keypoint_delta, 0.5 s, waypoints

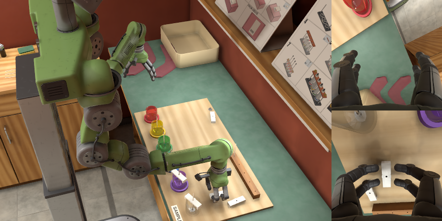R 180 1270 965, 0 100 0, -24 0 97, 30, tips 19 -23 130, 18 23 131, -18 23 130, -18 -23 131. L -151 1139 1611, 0 100 0, -97 0 22, 126, tips 18 74 147, 18 -74 146, -18 -74 147, -18 74 147. Base. Camera 1301, -1 65 76, 100 2 0

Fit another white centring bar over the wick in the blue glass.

R500512499496501515503501487t500506500i500490500m500490500r500510500 L500500500500500500500500500t500500500i500500500m500500500r500500500 B500500500
